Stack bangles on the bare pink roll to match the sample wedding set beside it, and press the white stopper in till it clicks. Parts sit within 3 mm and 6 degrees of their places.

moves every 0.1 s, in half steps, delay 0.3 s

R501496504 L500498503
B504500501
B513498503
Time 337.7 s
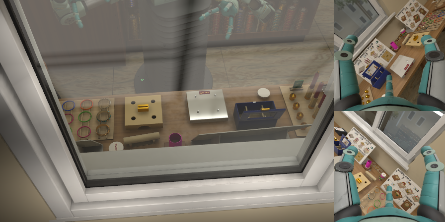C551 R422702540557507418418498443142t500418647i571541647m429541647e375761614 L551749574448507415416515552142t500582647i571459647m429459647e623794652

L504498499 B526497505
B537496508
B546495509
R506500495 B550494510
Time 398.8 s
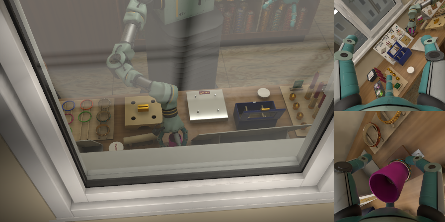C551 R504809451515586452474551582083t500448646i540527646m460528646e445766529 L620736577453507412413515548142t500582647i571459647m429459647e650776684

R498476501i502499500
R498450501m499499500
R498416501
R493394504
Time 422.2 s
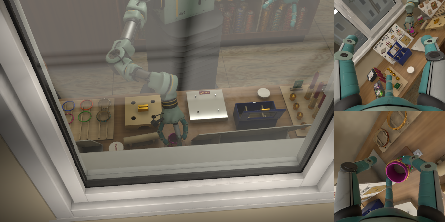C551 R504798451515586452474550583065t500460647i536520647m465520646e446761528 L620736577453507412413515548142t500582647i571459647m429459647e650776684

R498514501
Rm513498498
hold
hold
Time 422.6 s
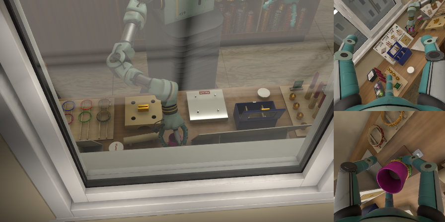C551 R504805451515586452474550582065t500460647i535520647m465520646e445765528 L620736577453507412413515548142t500582647i571459647m429459647e650775684

Rt500491500i494503499m505503499
Rt500490500i497505499m502505499
Rt500491500i499505499m501506499
Ri500504499m500505499
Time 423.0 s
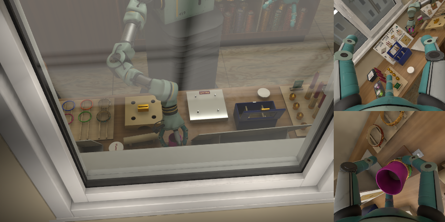C551 R504805451515586452474550582066t500459647i536520647m464520647e445765528 L620736577453507412413515548142t500582647i571459647m429459647e650775684

Ri501504500m499504500
Ri502503500m498503500
Ri503502500m497502500
Ri504500500m495500500
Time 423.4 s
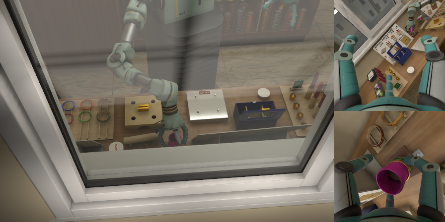C551 R504805451515586452474550582077t500450647i537525646m463525646e445765528 L620736577453507412413515548142t500582647i571459647m429459647e650775684

Ri505499501m495498501
hold
R497486503
R497468503i501499500
R498436501
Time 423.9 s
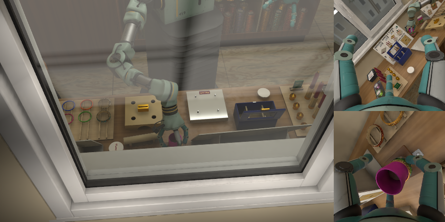C551 R504805451515586452474550583083t500450647i541526646m458526646e445765528 L620736577453507412413515548142t500582647i571459647m429459647e650776684

R498406501
R479402513500498500500
R445424528500496500500
R414460544500494500500
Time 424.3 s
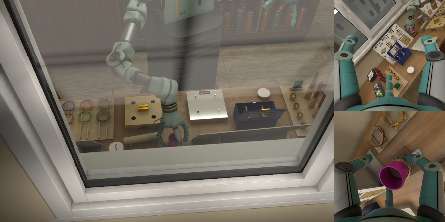C551 R504800451515586452474550582084t500450647i543525647m457525647e445762528 L620736577453507412413515548142t500582647i571459647m429459647e650776684

R397488552500492500500
R390508552501492502500
R388516554503490500500
R391518554503488500500
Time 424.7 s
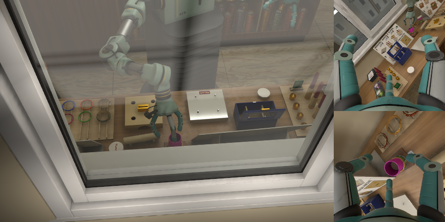C551 R496786455516586452473551582084t500450647i544525647m457525647e436754530 L620736577453507412413515548142t500582647i571459647m429459647e650776684

R391518554502486499500
R391516554500486500500
R388516554500486500500
R391518554500486500500
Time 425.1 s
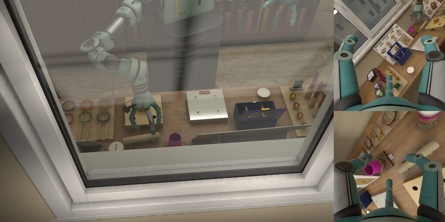C551 R475789465518587454467550580084t500450647i544525647m457525647e416756540 L620736577453507412413515548142t500582647i571459647m429459647e650776684

R391518554502486499500
R391518554503486500500
R390516552501488502500
R390516552500488500500
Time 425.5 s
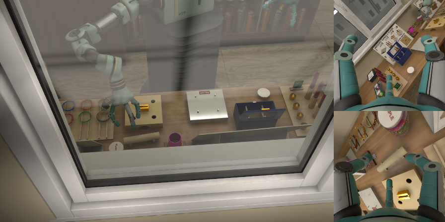C551 R452793475523586455459550576084t500450647i544525647m457525647e395753560 L620736577453507412413515548142t500582647i571459647m429459647e650776684

R391518554500488500500
R391518554500488500500
R391518554500490500500e473470567
R400522549500492500500e482476555
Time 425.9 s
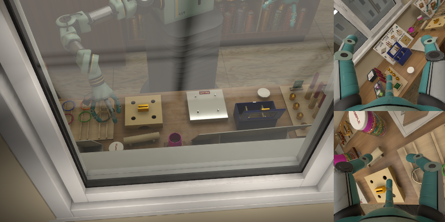C551 R433796484526587458453550573084t500450647i544525647m457525647e387747572 L620736577453507412413515548142t500582647i571459647m429459647e650775684

R413530543e487486543
R438534532
R466530519
R489522509
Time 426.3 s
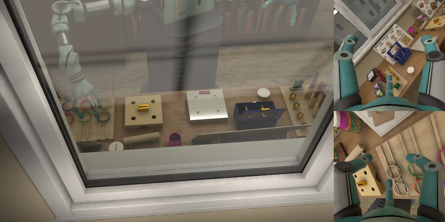C551 R413800493529587460449550570084t500450647i544525647m457525647e381741585 L620736577453507412413515548142t500582647i571459647m429459647e650775684

hold
hold
hold
hold
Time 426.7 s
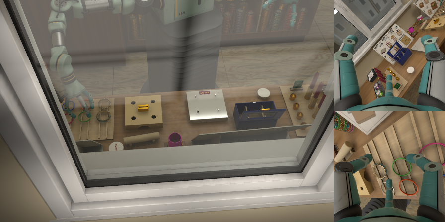C551 R405807497529587460448550570084t500450647i544525647m457525647e380740589 L620736577453507412413515548142t500582647i571459647m429459647e650775684

hold
hold
R501498502
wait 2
R501508502t500503500i496498500m504498500
R500518503t500511499i486492498m514492498
R500530503t500505499i494497499m506497499
R498532501t500499500i502501500m498501500
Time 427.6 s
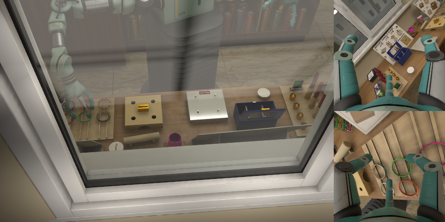C551 R405807497529587460448550570084t500450647i544525647m457525647e380740589 L620736577453507412413515548142t500582647i571459647m429459647e650775684

R498530501
R498522501
hold
hold
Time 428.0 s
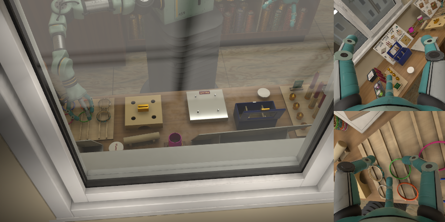C551 R405812497529587460448549570069t500456646i536521646m464521646e380741588 L620736577453507412413515548142t500582647i571459647m429459647e650775684

Ri501501500
Rm498502500
Ri501502500
Rt500504500i496499500m503499500
Rt500505500i496498500m504498500
Rt500505500
R501500502t500505500i496498500m504498500
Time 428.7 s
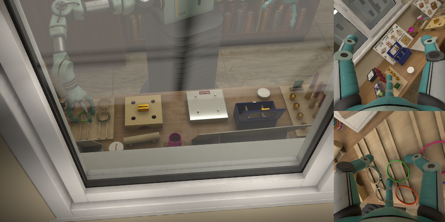C551 R405815497529587460448549570078t500453647i541523646m460523646e381741587 L620736577453507412413515548142t500582647i571459647m429459647e650775684

Rt500508499i490495499m510495499
Rt500518495i476487493m523487493
R501494502t500525491i466482486m534482486
R500476503t500494501i499503500m501503500
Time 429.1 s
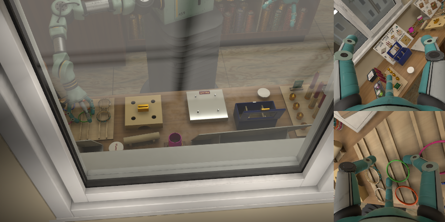C551 R405815497529587460448549570068t500459647i537521646m463520646e381741587 L620736577453507412413515548142t500582647i571459647m429459647e650775684

R504454502i500508501m499506501
R528436489i500511502m499509502
R556428476i498506501m502506501
R585440461i498504500m503506500
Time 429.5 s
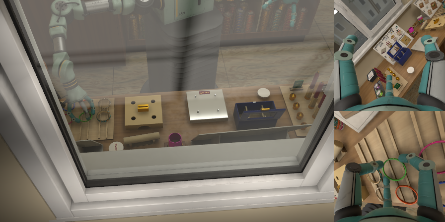C551 R405813497529587460448549570054t500471644i536514646m464514646e381741587 L620736577453507412413515548142t500582647i571459647m429459647e650775684

R600458454i497502500m504504500 L501498502
R609472452i497500500m504502500
R610474450m504500500
R610474450i496498499m504498499
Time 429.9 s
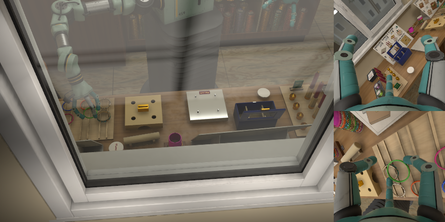C551 R419801491529587460448549570069t500460646i537524647m463524647e383742582 L620736577453507412413515548142t500582647i571459647m429459647e650775684

R610472450500500500500i495497499m505497499
R609472449m505497499e556538412
R610474450i495497498m505497499
R610474450i494497498m505497499
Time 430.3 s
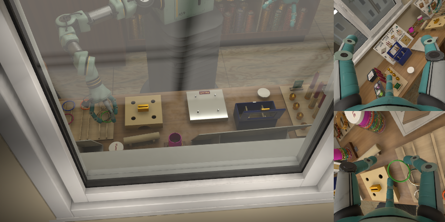C551 R437798482529587460448549570068t500460646i537523647m464524647e387749571 L620736577453507412413515548142t500582647i571459647m429459647e650775684

R610474450m506497499
R610474450i494498499m506497499
R610474450m507497499
R610474450i494499500
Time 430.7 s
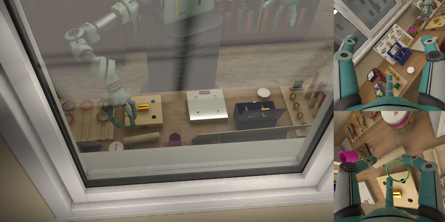C551 R458793473529587461448549570066t500460646i536520646m464521647e399755555 L620736577453507412413515548142t500582647i571459647m429459647e650775684

R610474450i493499500
R610476450m507498499
R607478453m508499499
R598488458
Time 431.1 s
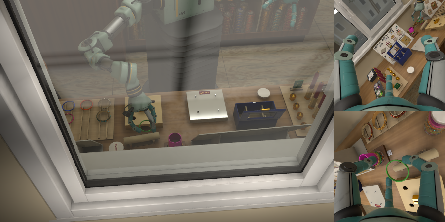C551 R479789463529587461448549570065t500460646i536520646m464520647e416756540 L620736577453507412413515548142t500582647i571459647m429459647e650775684

R584498463i492499499
R556510476m508499499
R529514488
R509512498i491500499m509499499
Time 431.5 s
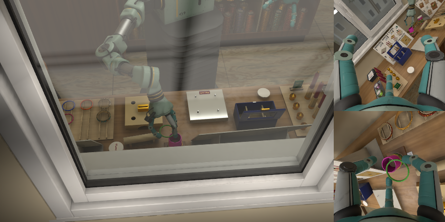C551 R499786454529587461448549570065t500460646i536520647m464520647e436754530 L620736577453507412413515548142t500582647i571459647m429459647e650775684

R500504500
hold
hold
Ri490499498
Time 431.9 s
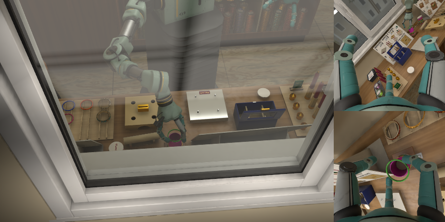C551 R505789452529587461448549570065t500460646i536520647m464520647e444755528 L620736577453507412413515548142t500582647i571459647m429459647e650775684

Rm510499498
Ri490498498
hold
Ri490498498
R497498503m511499498
R496498501i489498498
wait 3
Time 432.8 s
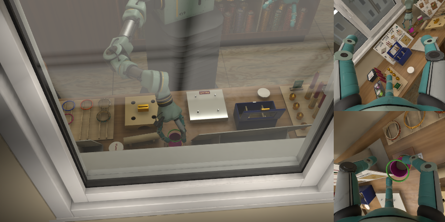C551 R505789452529587460448549570065t500460646i536520647m464520647e444755528 L620736577453507412413515548142t500582647i571459647m429459647e650775684

R498504501
R498514501i488498497m512499498
R498522501
R498528501
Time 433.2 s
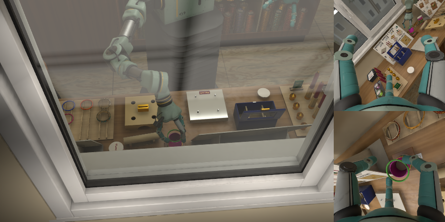C551 R505789452529587460448549570065t500460646i536520647m464520647e444755528 L620736577453507412413515548142t500582647i571459647m429459647e650775684

R498542501
R498554501
R500552503
R500536503m513499497
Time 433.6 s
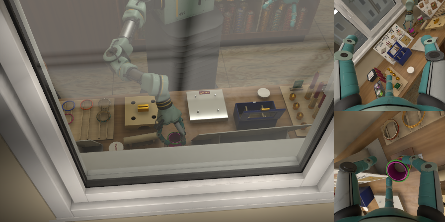C551 R505794451529587460448549570065t500460646i535520646m464520647e443757528 L620736577453507412413515548142t500582647i571459647m429459647e650775684

R498518501i487498497
R498506501i487498498
hold
hold
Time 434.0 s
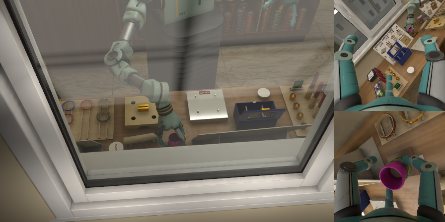C551 R505803451529587460448549570065t500460646i536520646m464520647e443763529 L620736577453507412413515548142t500582647i571459647m429459647e650775684

Rm513499498
Rt500495500i491501498m509502498
Rt500489500i498505499m502506499
Ri500506499m500507499
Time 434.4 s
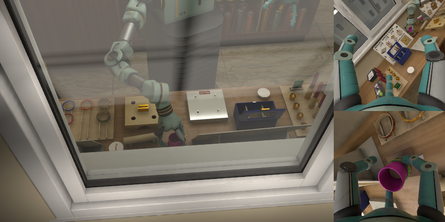C551 R505803451529587460448549570065t500460646i536520647m465520646e443763529 L620736577453507412413515548142t500582647i571459647m429459647e650775684

Ri501505500m499506500
Ri502504500m498504500
Ri503503500m497503500
Ri504502500m496501500
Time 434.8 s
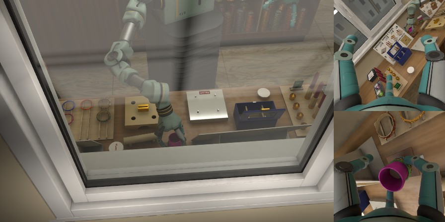C551 R505803451529587460448549570077t500450646i537525646m463526646e443763529 L620736577453507412413515548142t500582647i571459647m429459647e650775684

Ri505500500m494499500
Ri505499501m495498501
hold
R498494501i502499500
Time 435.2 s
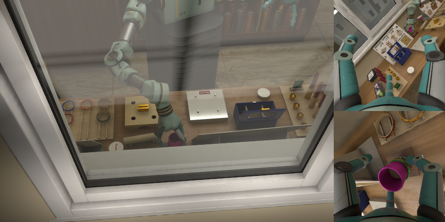C551 R505803451529587460448549570083t500449646i540528646m460528646e443763529 L620736577453507412413515548142t500582647i571459647m429459647e650775684

R498478501
R497458503
R495428504
R490408506
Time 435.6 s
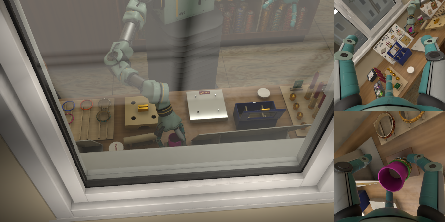C551 R505802451529587460448549570086t500449646i544526647m456526647e443762529 L620736577453507412413515548142t500582647i571459647m429459647e650775684

R460418521500504500500
R428448538500508500500
R405482552500512500500
R398504556502516499500
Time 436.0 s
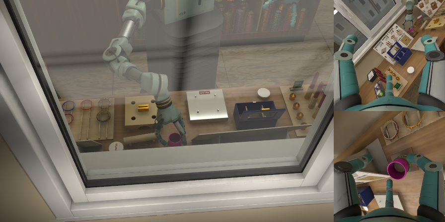C551 R502788453529587460448549570086t500449646i544526646m456526647e441754528 L620736577453507412413515548142t500582647i571459647m429459647e650775684

R399514557502520499500
R402520558502522499500
R403520559501524502500
R400520559501526502500
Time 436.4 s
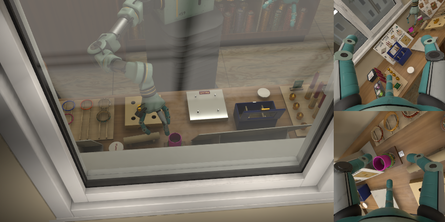C551 R486787461526587458454549574086t500449646i544526646m456526647e427754534 L620736577453507412413515548142t500582647i571459647m429459647e650775684

R400518559503526500500
R402520560502526499500
R403520559502526499500
R403520559500526500500
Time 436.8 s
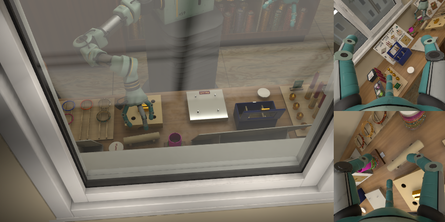C551 R467791471518587454467549581086t500449646i544526646m456526647e410756545 L620736577453507412413515548142t500582647i571459647m429459647e650775684

R402520558501524502500
R402520560501522502500
R403520559503520500500
R405522558502516499500
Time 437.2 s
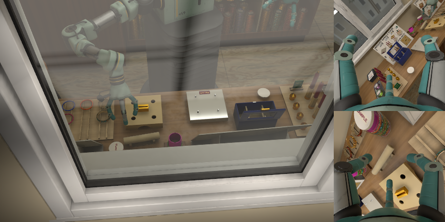C551 R448795482510587452481549585086t500449646i544526646m456526647e396753559 L620736577453507412413515548142t500582647i571459647m429459647e650775684

R418528549500512500500
R434534540500508500500
R463534524
R482528513
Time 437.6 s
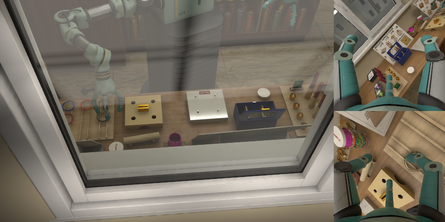C551 R430799492504587452492549587086t500449646i544526646m456526647e385746575 L620736577453507412413515548142t500582647i571459647m429459647e650775684

R495516504
hold
hold
hold
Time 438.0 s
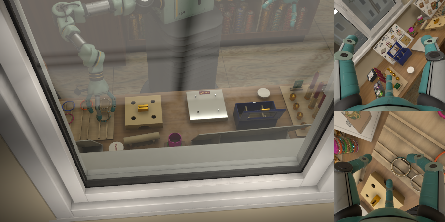C551 R423806496503587452494548587086t500449646i544526646m456526647e382742582 L620736577453507412413515548142t500582647i571459647m429459647e650775684

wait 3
R501496502
hold
hold
R501498502
hold
hold
R501508502
R501518502
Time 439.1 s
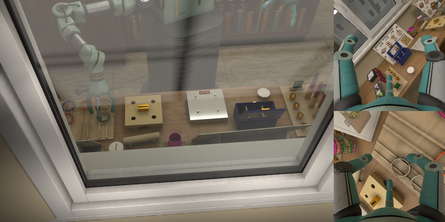C551 R423806496503588452494548587086t500449646i544526646m456526647e382742582 L620736577453507412413515548142t500582647i571459647m429459647e650775684

R500530500
R500532500
R500528500
R500520503
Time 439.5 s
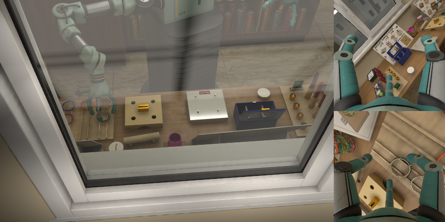C551 R424809496503588452494548587086t500449646i544526646m456526647e383743581 L620736577453507412413515548142t500582647i571459647m429459647e650775684

R500510503
hold
hold
hold
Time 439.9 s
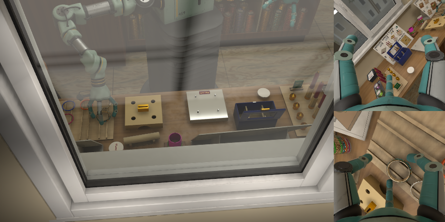C551 R423814496503588452494548587086t500449646i544526646m456526647e383744580 L620736577453507412413515548142t500582647i571459647m429459647e650775684

Rt500505500i496497500m504497500
hold
Rt500505500i496497500
Rt500505500i496498500m504497500
Rt500505500i496498500m504497500
Rt500503500i496498500m504498499
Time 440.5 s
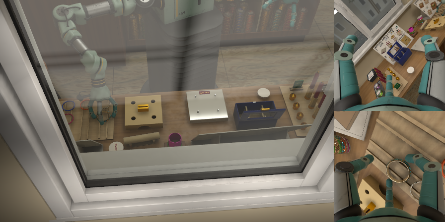C551 R423814496503588452494548587079t500453646i542524646m459524647e383744580 L620736577453507412413515548142t500582647i571459647m429459647e650775684

Rt500513498i483490497m517491496
Rt500522494i471484490m529484490
R498486501t500498500i498501500m501501500
R498470501t500490502i500504501m500504501
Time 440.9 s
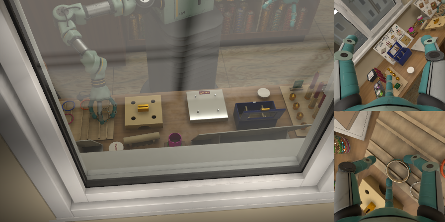C551 R424814496503588452494548587070t500458646i538522646m462521647e383744580 L620736577453507412413515548142t500582647i571459647m429459647e650775684

R512448495i499508501m499506501
R534430484i498505500m502505500
R559430468500498500500
R582444454500494500500m503503500
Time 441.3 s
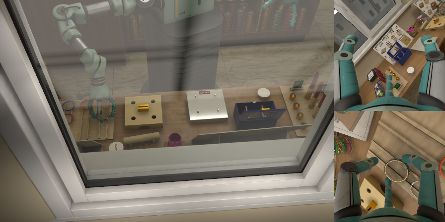C551 R423811496503588452494548587067t500461646i538519647m462519647e383743580 L620736577453507412413515548142t500582647i571459647m429459647e650775684

R594462446500492500500i497500500m503501500
R598468442500492500500m504500500
R599470444500490500500i496499499m504499499e565540407
R599470444498490501500i496498499m504498499e572530409
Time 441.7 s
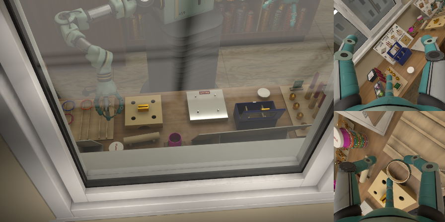C551 R435800489504588452492548587071t500459646i538523647m462524647e386747573 L620736577453507412413515548142t500582647i571459647m429459647e650775684

R598470445498488501500m504497499e578516412
R598472445498488501500i495498499
R599470444500488500500m505497500
R599470444499488498500i495498500
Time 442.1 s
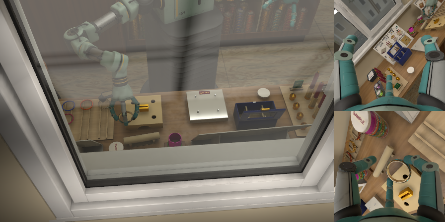C551 R457795477508588453486548587070t500459646i538522647m462523647e402756552 L620736577453507412413515548142t500582647i571459647m429459647e650775684

R599470444499490498500m506498500
R598470445497490500500i495498500
R598472445498490501500i494498499
R598476445500492500500m506499499
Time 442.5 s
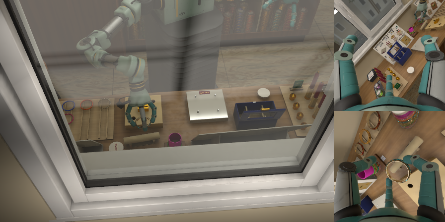C551 R476789466512588453479548585069t500459646i538522647m462521647e418756539 L620736577453507412413515548142t500582647i571459647m429459647e650775684

R593484449500494500500
R583496455i493498499
R562506468497498500500m507499499
R536512480i493499499
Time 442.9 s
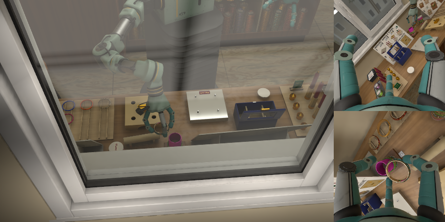C551 R495785456514588455474547584068t500459646i538521647m463521647e437753529 L620736577453507412413515548142t500582647i571459647m429459647e650775684

R515512493
R502506499i492499499
hold
hold
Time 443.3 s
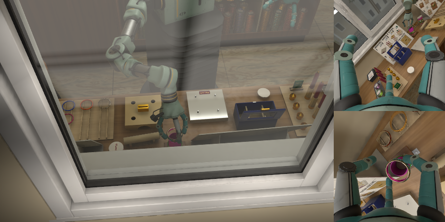C551 R504788451514588454473548584068t500459646i537521647m463521647e447754527 L620736577453507412413515548142t500582647i571459647m429459647e650775684

Rm508499498
Ri492499499
Ri491499499
hold
hold
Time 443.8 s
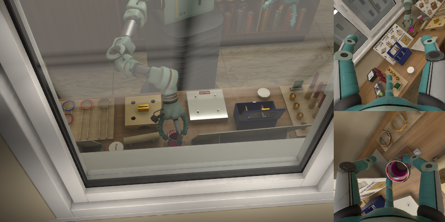C551 R504788451514587454474548583068t500459646i537521647m463521647e447754527 L620736577453507412413515548142t500582647i571459647m429459647e650775684

hold
R497498503i491499499m509499499
hold
Ri490499499
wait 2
R498506501m510499499
R498514501i490499498
R498520501
